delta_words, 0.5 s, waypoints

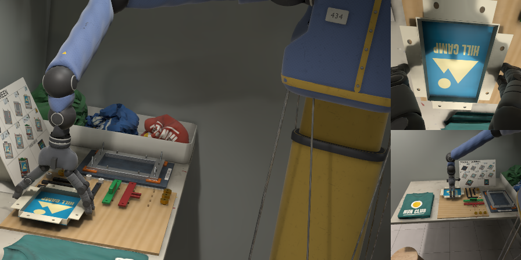R -298 764 1657, 0 100 0, 100 0 -9, 152, tips 0 -109 165, 15 105 169, -15 105 169. Camera 803, 4 28 96, 99 -15 0

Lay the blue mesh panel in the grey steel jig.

R right 36 up 46 away 94 cw 19t500504502i500496502m500497501
